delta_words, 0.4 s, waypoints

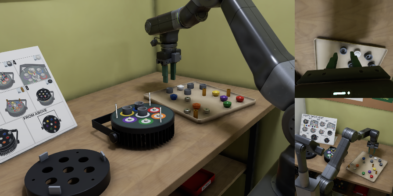R 80 342 1176, 0 100 0, 67 0 74, 40. Base. Camera 414, -1 34 94, 100 4 0

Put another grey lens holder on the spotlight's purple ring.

R right 1 down 46 near 3 B500500500
